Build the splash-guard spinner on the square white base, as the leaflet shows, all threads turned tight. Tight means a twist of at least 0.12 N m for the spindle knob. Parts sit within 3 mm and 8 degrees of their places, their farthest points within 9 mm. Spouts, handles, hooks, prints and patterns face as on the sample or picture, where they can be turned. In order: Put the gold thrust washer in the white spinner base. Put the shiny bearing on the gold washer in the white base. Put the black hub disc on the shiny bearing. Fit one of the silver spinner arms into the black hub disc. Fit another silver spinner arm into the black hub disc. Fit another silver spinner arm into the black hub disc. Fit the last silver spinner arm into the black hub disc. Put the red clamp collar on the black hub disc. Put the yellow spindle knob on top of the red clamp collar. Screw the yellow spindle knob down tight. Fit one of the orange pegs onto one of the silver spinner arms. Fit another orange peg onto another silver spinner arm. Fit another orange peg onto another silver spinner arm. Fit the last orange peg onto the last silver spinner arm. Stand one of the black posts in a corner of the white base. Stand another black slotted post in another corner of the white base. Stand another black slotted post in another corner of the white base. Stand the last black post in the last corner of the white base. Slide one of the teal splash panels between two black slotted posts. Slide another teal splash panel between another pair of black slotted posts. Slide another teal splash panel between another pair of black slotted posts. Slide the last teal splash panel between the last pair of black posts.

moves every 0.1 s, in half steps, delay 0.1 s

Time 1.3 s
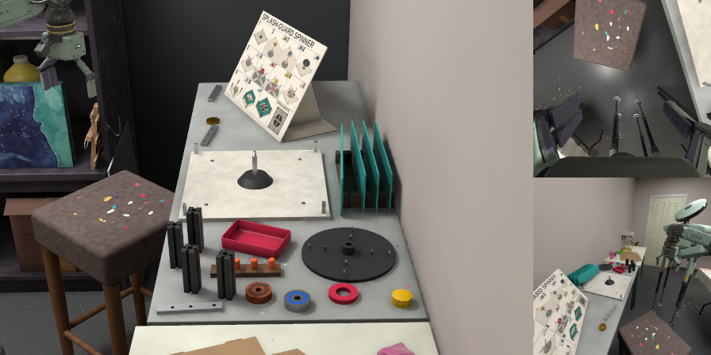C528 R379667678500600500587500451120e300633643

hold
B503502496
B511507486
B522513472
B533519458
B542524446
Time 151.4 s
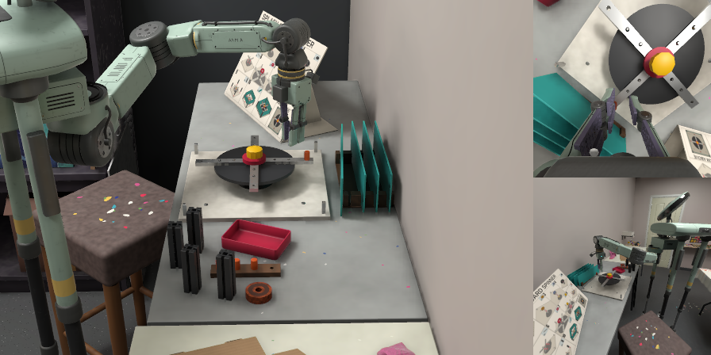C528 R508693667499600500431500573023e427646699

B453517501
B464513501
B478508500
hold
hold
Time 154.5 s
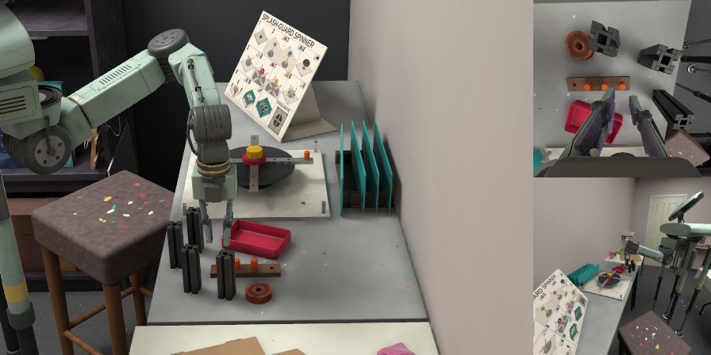C528 R471707577500600501400500501023e444641664

R499524498
hold
hold
R500500500
hold
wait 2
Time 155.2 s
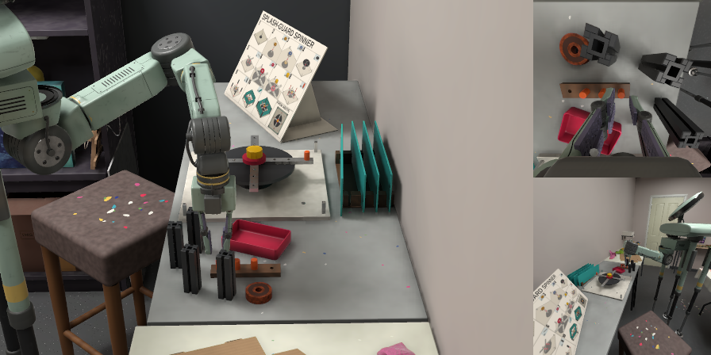C528 R470711576500600500400500501023e446643663

R502502499
hold
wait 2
R501510502
R501520502
R500532500
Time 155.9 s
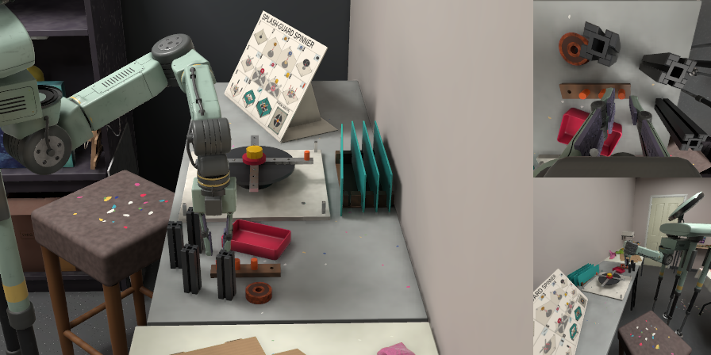C528 R471713576500600500400500501023e446643663

R499536498
R500532500
R501522502500500500477
R501512502
R500506500
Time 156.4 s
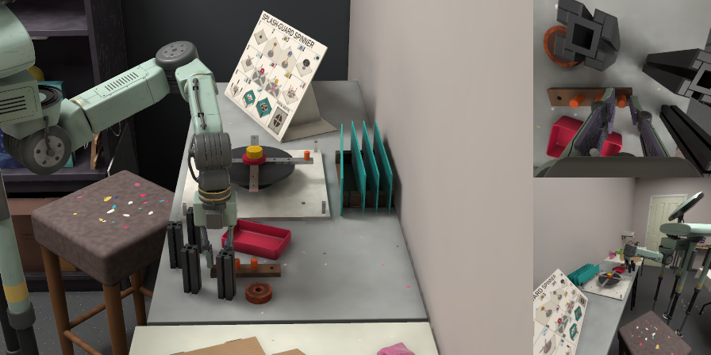C528 R471720576500600500400500501022e447647663

hold
hold
hold
hold
R500484500e497486497
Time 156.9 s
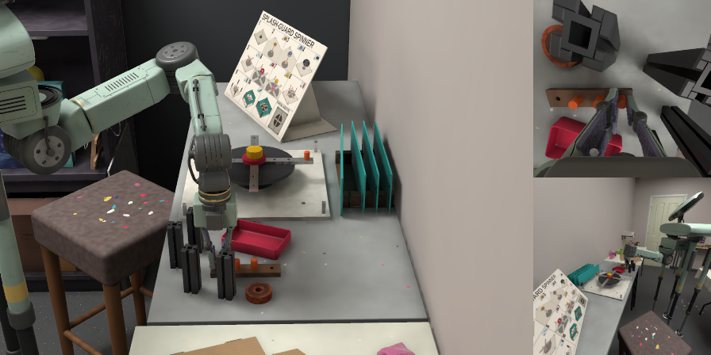C528 R471721576500600500400500501012e448648663

R501466504e492478500
R507446521e481474513
R515440543e467478533
R521450571e453484551
R520466594
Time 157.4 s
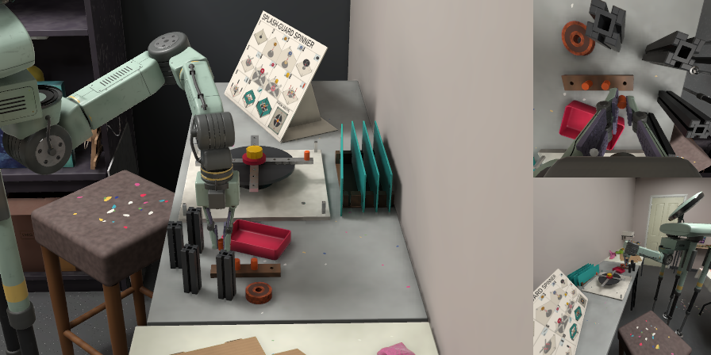C528 R473710582501600500400501501011e444643666

R511478605
R499482606e427502569
R487480609e420500564
R481478608e414500560
R477482603e415506553
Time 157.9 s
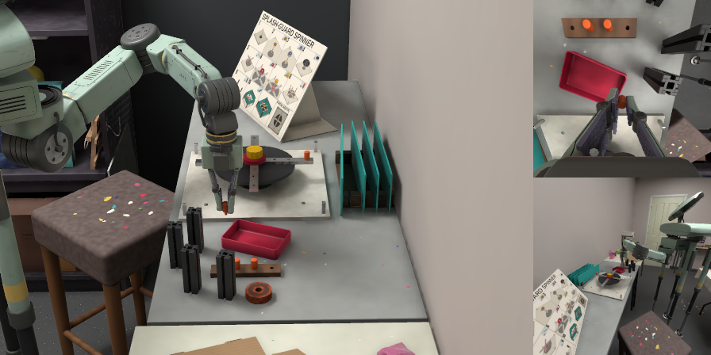C528 R472703612501600499400501501011e421643687

R475482604501498502500e412510550
R473480604e414510541
R473480602e412508535
R471480603e411512531
R471482603e413512525
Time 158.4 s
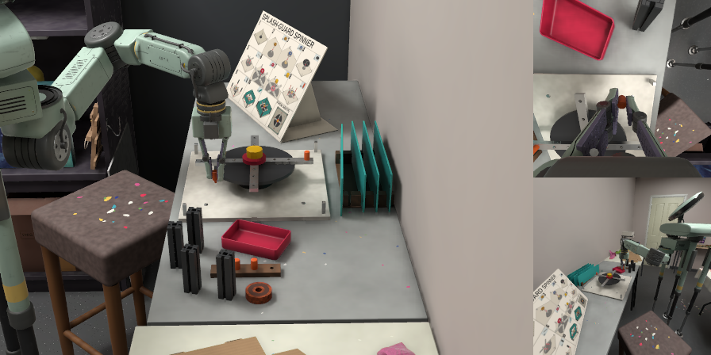C528 R466698636500600499400500500011e401645696

R470480605e414512520
R470482605e419514515
R471486603e426512509
R474496598
R479518572
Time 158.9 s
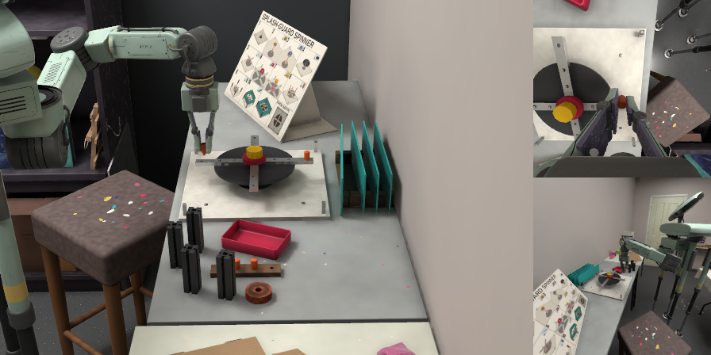C528 R457694665500600499400500500011e376650701

R488542542
R496546516
R499532502
R500514500
R500504500
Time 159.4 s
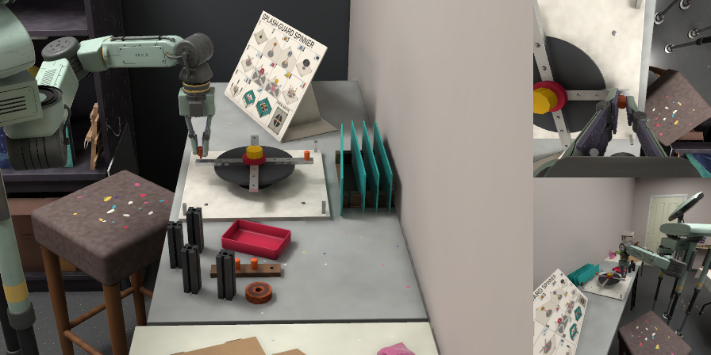C528 R455702671500600500400500500011e372656702

hold
hold
R500504500
R501510502499500498500e496500499
R501514502498500494500
R500514500499500490500
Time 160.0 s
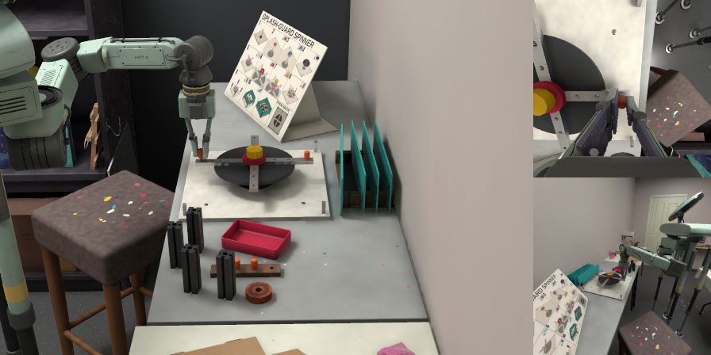C528 R455704671501600499400501500011e371657702

R498514501499500490500
R498518501499500490500
R498522501500500492500
R499526498
R499528498499500498500
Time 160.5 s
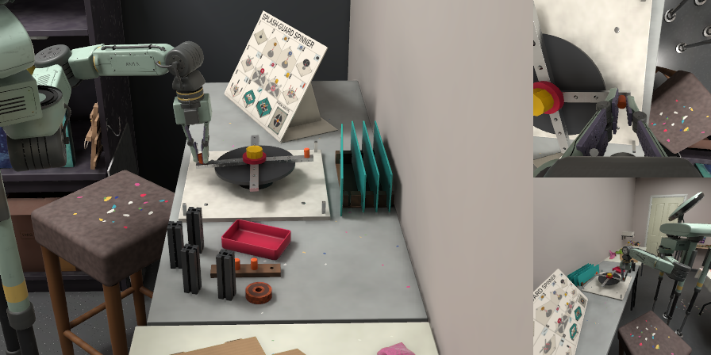C528 R455707671510600500400510500011e366661703

R500530500500500500500
R500528500
R500526500
R500514500499500504500
R501502502500500506500
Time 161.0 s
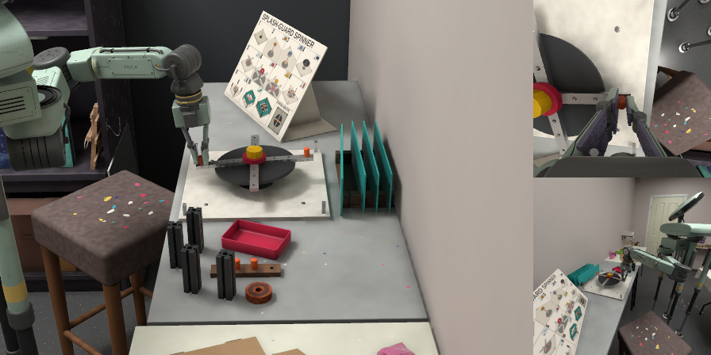C528 R455708671511599500401511500011e365663703

R502492501500500515500e527478501
R502486501501502518500e539464498
R502488499502502514500e531474498
Re512492499
R500498500
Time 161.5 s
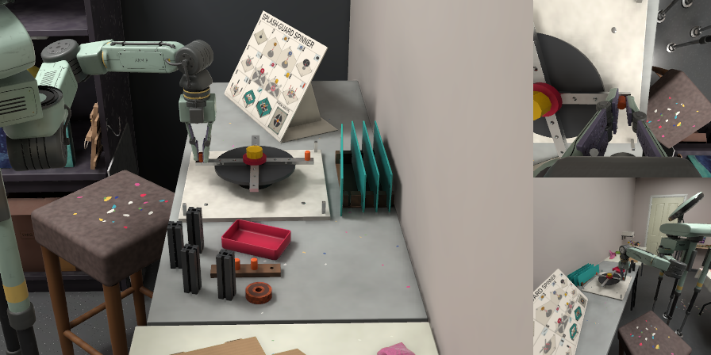C528 R455706671500600500400500500011e371657702

hold
R500500500500500500516
hold
hold
hold
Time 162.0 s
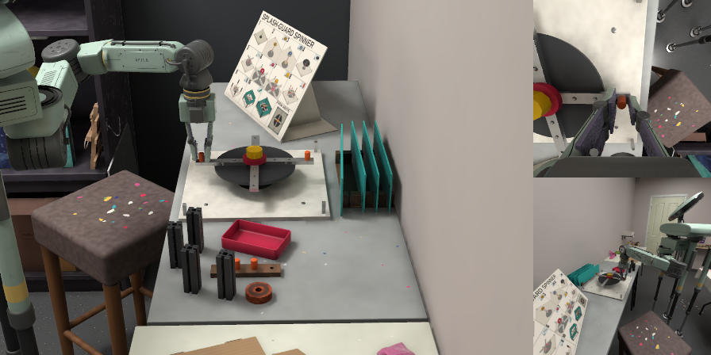C528 R455706671500600500400500500023e371657703

R500498500
R500486500
R499468498
R501442489
R506430476500500500496e513440488
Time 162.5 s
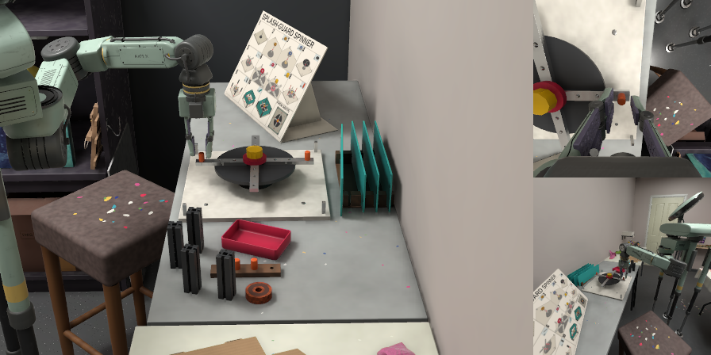C528 R455701671500600500400500501027e372656702

R514444445e531436486
R523474413e555454488
R527498396e572476490
R526506394e576474484
R526510392e582478481
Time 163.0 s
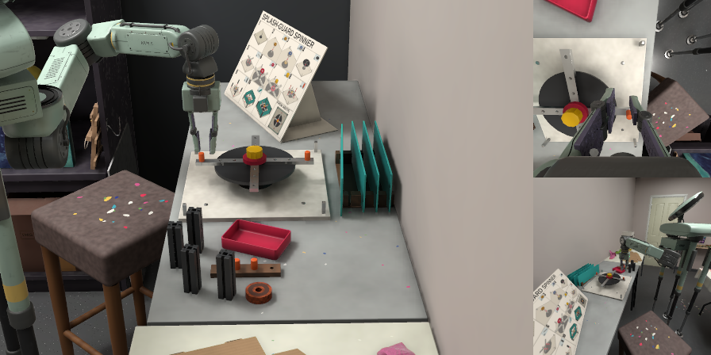C528 R461693650500600500400500501023e386643699

R526510394e585480476
R527510396e586482471
R524510394e587480463
R526510394e596502463
R525510396e601520459
